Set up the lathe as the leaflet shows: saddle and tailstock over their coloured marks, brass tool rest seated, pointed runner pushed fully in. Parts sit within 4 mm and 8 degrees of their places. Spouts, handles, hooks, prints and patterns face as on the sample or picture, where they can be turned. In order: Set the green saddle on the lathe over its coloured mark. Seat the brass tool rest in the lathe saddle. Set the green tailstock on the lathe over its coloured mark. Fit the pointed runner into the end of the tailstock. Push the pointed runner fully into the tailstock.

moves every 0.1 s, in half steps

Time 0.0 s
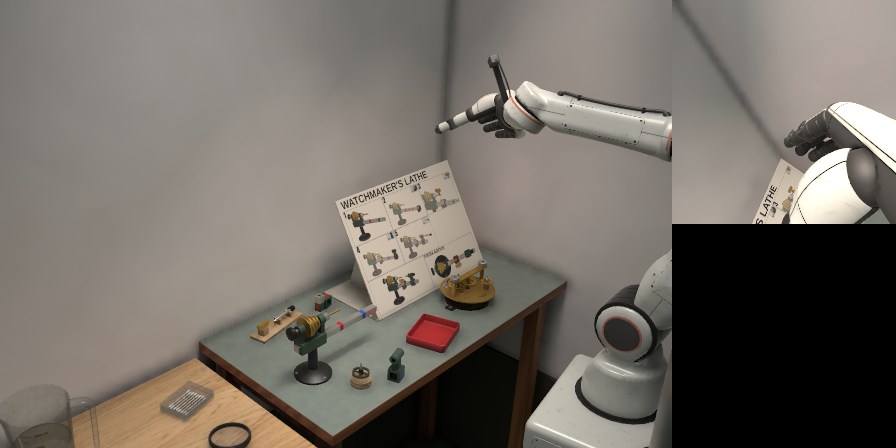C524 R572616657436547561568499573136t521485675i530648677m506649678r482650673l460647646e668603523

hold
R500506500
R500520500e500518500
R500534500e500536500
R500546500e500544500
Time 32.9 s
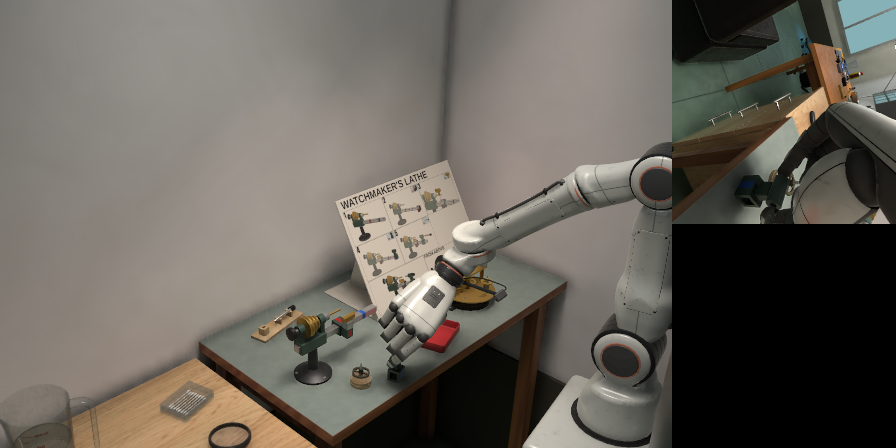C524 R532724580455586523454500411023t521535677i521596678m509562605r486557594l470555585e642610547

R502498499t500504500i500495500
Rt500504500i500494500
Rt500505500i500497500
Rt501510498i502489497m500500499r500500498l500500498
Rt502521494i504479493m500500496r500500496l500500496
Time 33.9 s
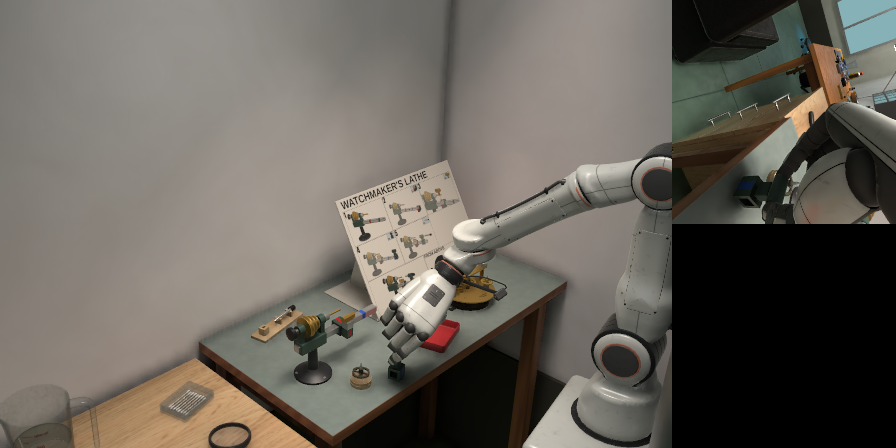C524 R532723580455586523454500411014t522541676i522590678m509562597r486557586l470557577e643610547

R503472501m500500496r500501496l500501497
R502468499t502529491m500500496r499501496l500501497
R502474499m500500496r499501497l500501497
R501482502
Rm500501497r500502498l500501499
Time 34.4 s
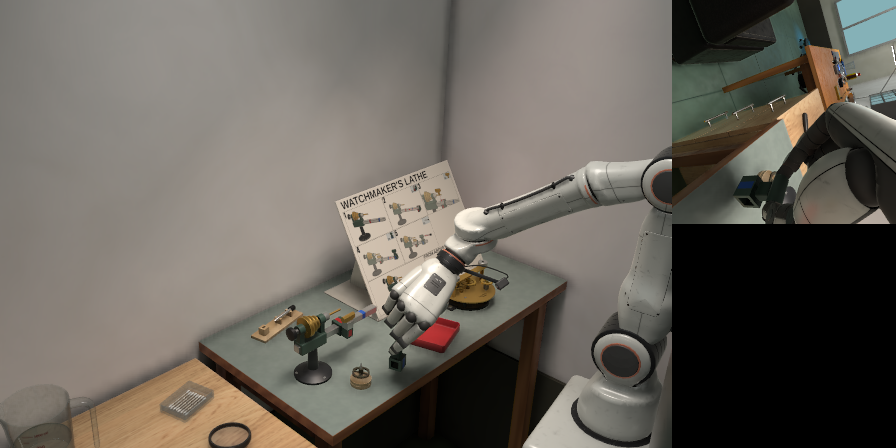C524 R532717580455586523454500411014t522541676i522590678m509562591r486558581l469558573e646610545

hold
R502498499
Rm500501500r499502499
R500496506500502500500
R501492519500504500500
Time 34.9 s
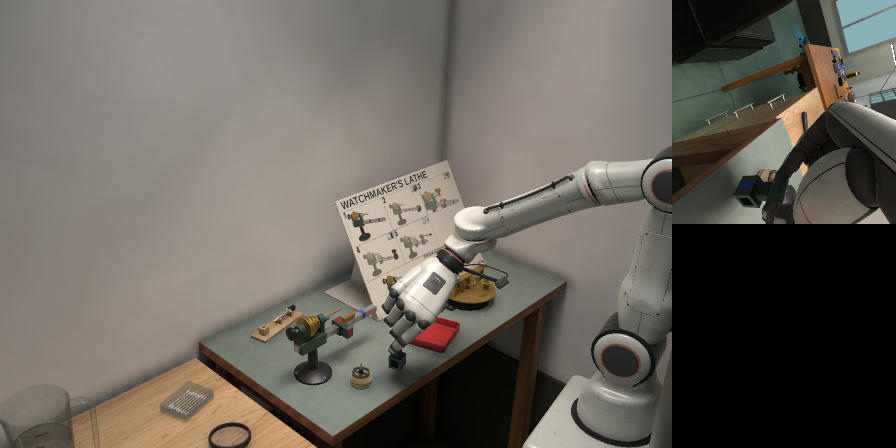C524 R532716581455586524453500412015t522541676i522590678m509564589r485561580l469559573e646610545

R501486539501508502500
R500480558501510502500
R500476574500514500500
R501474582498516501500
R499472587501516502500
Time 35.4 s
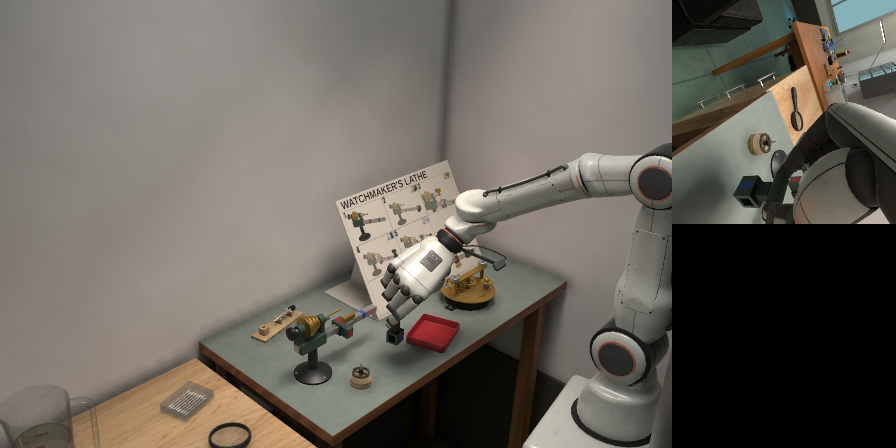C524 R532710600457586528444499417015t522541676i522590678m509564589r485561580l469559573e642610547

R500470589501516502500
R498472585500516500500
R497474583502518499500
R491480573503516501500
R484488556503514501500
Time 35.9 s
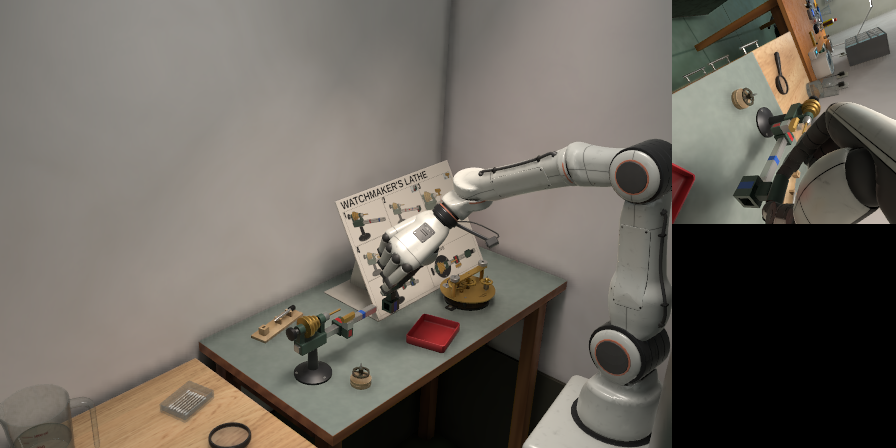C524 R530704622461586533432498427015t522541676i522590678m509564589r485561580l469559573e637610554

R479498534503512501500
R480506504
R487508488
hold
hold
